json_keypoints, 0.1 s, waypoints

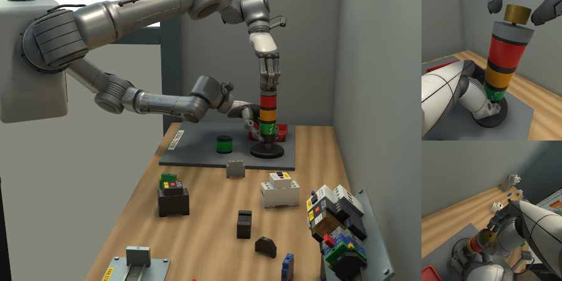R 729 -71 233, 1 1 -100, -27 -96 -1, 35, tips 14 25 134, 25 76 136, 7 76 135, -11 77 132. L 727 -72 67, 23 -66 -72, -94 -33 0, 41, tips 14 -23 134, 25 -79 135, 7 -81 135, -11 -74 131. Base. Camera -206 -1614 656, 41 85 -32, 90 -44 -1
{"right": {"points": [728.6, -71.4, 353.4, 736.7, -44.2, 233.6, 721.9, -97.1, 233.2], "thumb": [14.4, 25.0, 134.0], "index": [25.0, 76.3, 135.8], "middle": [6.6, 76.0, 135.4], "ring": [-11.0, 76.8, 131.7]}, "left": {"points": [698.6, 7.0, 152.9, 698.0, -82.1, 67.0, 755.4, -61.8, 67.0], "thumb": [14.1, -23.2, 133.7], "index": [25.1, -79.0, 135.4], "middle": [6.6, -81.4, 135.3], "ring": [-11.0, -73.8, 131.3]}, "base": [0.0, 0.0, 0.000]}

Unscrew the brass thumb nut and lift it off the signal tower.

{"right": {"points": [730.0, -70.2, 352.8, 736.1, -46.9, 232.8, 723.5, -93.3, 232.8], "thumb": [15.4, 29.0, 133.9], "index": [25.0, 70.3, 135.8], "middle": [6.6, 72.0, 135.4], "ring": [-11.0, 71.9, 131.7]}, "left": {"points": [698.7, 6.5, 147.0, 704.5, -79.9, 60.7, 748.7, -64.2, 60.7], "thumb": [17.1, -62.2, 120.8], "index": [22.4, -52.5, 127.3], "middle": [6.5, -66.2, 131.1], "ring": [-11.1, -75.2, 131.3]}, "base": [0.0, -0.1, -0.001]}
